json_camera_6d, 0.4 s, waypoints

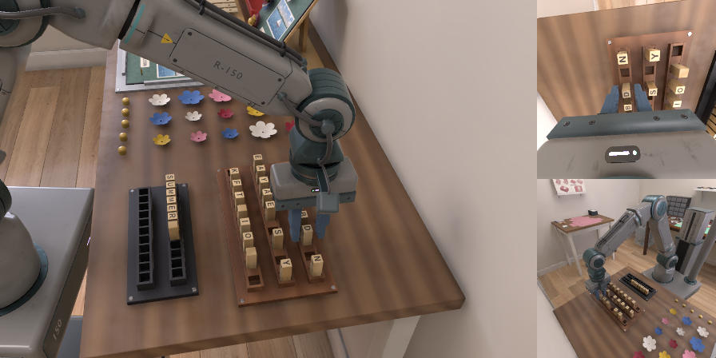R 58 77 749, -2 74 68, -98 11 -15, 28. Camera 611, 3 -73 -68
{"arm": {"position": [0.058, 0.077, 0.749], "rotation": [0.181, 0.668, -0.722, -0.983, 0.107, -0.148], "gripper": 0.028}}

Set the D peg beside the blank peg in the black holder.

{"arm": {"position": [0.059, 0.080, 0.752], "rotation": [0.181, 0.668, -0.722, -0.983, 0.108, -0.146], "gripper": 0.028}}
